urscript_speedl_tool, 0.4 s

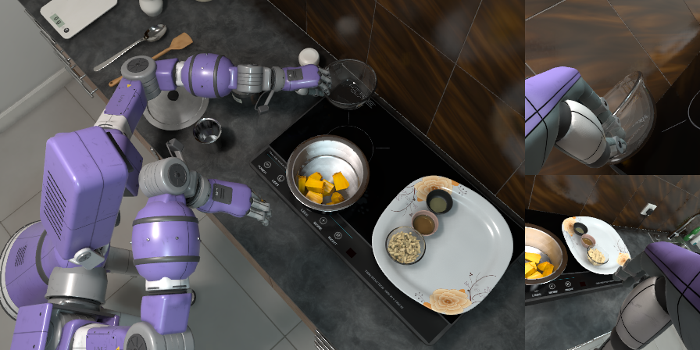R -141 1122 389, 0 100 0, 100 0 -6, 96, tips 15 -12 123, 21 106 124, 4 106 125, -13 107 122. L 58 1393 815, 54 84 11, -84 54 -8, 0, tips 17 -39 123, 21 -53 125, 6 -51 125, -12 -56 120. Camera 1534, -7 92 38, 100 8 0

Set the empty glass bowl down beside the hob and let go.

speedl(in_tool([0.000, 0.000, 0.000, 0.00, 0.00, 0.00]), a=5) # right
rq_move(0) # right
set_thumb([0.000, 0.000, 0.000]) # right
set_index([0.000, 0.000, 0.000]) # right
set_middle([0.000, 0.000, 0.000]) # right
set_ring([0.000, 0.000, 0.000]) # right
speedl(in_tool([0.001, 0.014, 0.019, 0.00, 0.00, 0.00]), a=5) # left
rq_move(254) # left
set_thumb([0.000, 0.000, 0.000]) # left
set_index([0.000, 0.000, 0.000]) # left
set_middle([0.000, 0.000, 0.000]) # left
set_ring([0.000, 0.000, 0.000]) # left
